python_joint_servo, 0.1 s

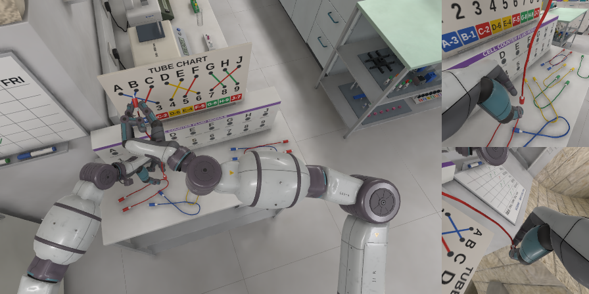R joints 153 25 -88 96 24 -36 -8, 863 144 1434, 98 0 17, -1 100 4, 0, tips 21 44 153, 24 73 156, 9 55 82. L joints 146 49 -107 84 128 -54 4, 834 175 1036, -27 -36 -89, -85 52 4, 17, tips 21 -32 153, 23 -84 154, 9 -54 93. Torso joints 303. Base. Camera 427 47 2002, 42 -13 -90, -29 -96 0
right.servo_j([2.667, 0.433, -1.544, 1.675, 0.427, -0.620, -0.143])
right.gripper.move(0.000)
right.move_thumb(0.021, 0.044, 0.153)
right.move_index(0.024, 0.073, 0.156)
right.move_middle(0.009, 0.055, 0.082)
left.servo_j([2.547, 0.849, -1.874, 1.475, 2.238, -0.946, 0.062])
left.gripper.move(0.017)
left.move_thumb(0.021, -0.032, 0.153)
left.move_index(0.023, -0.084, 0.154)
left.move_middle(0.009, -0.054, 0.093)
torso.move(0.303)
base.move(0.000, 0.000, 0.000)

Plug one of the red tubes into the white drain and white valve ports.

right.servo_j([2.667, 0.433, -1.545, 1.674, 0.427, -0.620, -0.143])
right.move_thumb(0.022, 0.049, 0.152)
right.move_index(0.025, 0.067, 0.154)
right.move_middle(0.009, 0.055, 0.081)
left.servo_j([2.554, 0.834, -1.880, 1.494, 2.215, -0.942, 0.101])
left.gripper.move(0.011)
left.move_thumb(0.021, -0.036, 0.153)
left.move_index(0.023, -0.080, 0.154)
left.move_middle(0.009, -0.054, 0.092)
